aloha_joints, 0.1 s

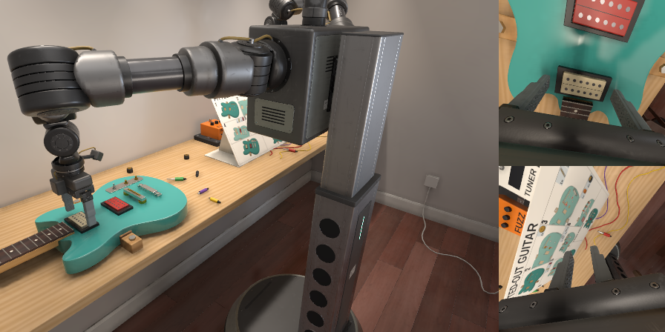R joints 138 52 -124 130 -76 25 -149, 400 -349 310, 0 0 -100, -74 -67 0, 28. L joints 99 77 -121 104 -68 -3 27, 387 546 78, 0 0 -100, -100 -1 0, 98. Torso joints 744. Base. Camera -387 849 560, 54 -72 -43, -79 -61 3
[1.732, 1.338, -2.107, 1.824, -1.195, -0.057, 0.478, 0.89, 2.406, 0.905, -2.165, 2.276, -1.328, 0.433, -2.607, 0.25, 0.744, 0.000, 0.000, 0.000]

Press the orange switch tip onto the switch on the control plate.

[1.781, 1.292, -2.061, 1.811, -1.279, -0.011, 0.517, 0.52, 2.403, 0.904, -2.166, 2.271, -1.328, 0.432, -2.611, 0.25, 0.743, 0.000, 0.000, 0.000]
